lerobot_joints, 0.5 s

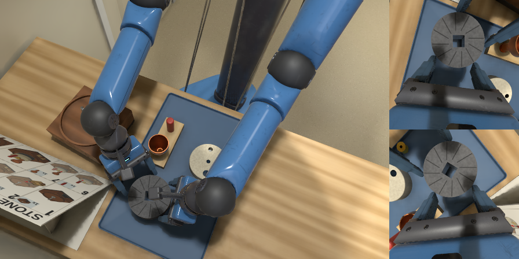R joints -18 31 55 21 -72 123, 617 42 75, 13 40 -91, 95 -31 0, 80. L joints 2 25 66 24 -83 107, 616 145 76, 14 -40 -91, -94 -34 0, 81. Torso joints 792. Base. Camera 703 234 805, -36 -19 -91, -56 82 5
{"right_j1.pos": -18.4, "right_j2.pos": 31.0, "right_j3.pos": 55.5, "right_j4.pos": 21.0, "right_j5.pos": -72.0, "right_j6.pos": 122.6, "right_grip.pos": 85, "left_j1.pos": 2.0, "left_j2.pos": 24.6, "left_j3.pos": 66.3, "left_j4.pos": 23.9, "left_j5.pos": -83.3, "left_j6.pos": 106.8, "left_grip.pos": 86, "t1.pos": 792.4, "forward.pos": 0.0, "left.pos": 0.0, "turn_left.pos": 0.0}

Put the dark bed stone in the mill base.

{"right_j1.pos": -18.0, "right_j2.pos": 29.5, "right_j3.pos": 59.5, "right_j4.pos": 23.2, "right_j5.pos": -74.2, "right_j6.pos": 121.4, "right_grip.pos": 79, "left_j1.pos": 0.3, "left_j2.pos": 24.5, "left_j3.pos": 67.7, "left_j4.pos": 25.9, "left_j5.pos": -84.7, "left_j6.pos": 106.1, "left_grip.pos": 80, "t1.pos": 792.6, "forward.pos": 0.1, "left.pos": -0.2, "turn_left.pos": 0.0}
